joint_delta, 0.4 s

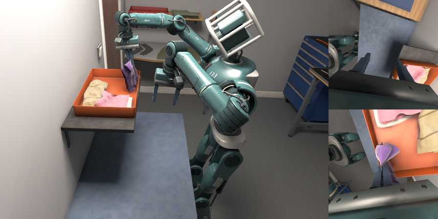R joints 130 -1 -130 44 -30 105 -56, 515 -60 547, -16 0 -99, 99 0 -16, 3. L joints 138 62 -99 116 -62 105 -33, 351 263 530, 15 0 -99, 99 1 15, 70. Torso joints 492. Base. Camera 389 1068 1028, -4 -83 -56, -100 1 6

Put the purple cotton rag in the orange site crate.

R459500530480449485499498 L500500500499500501499500
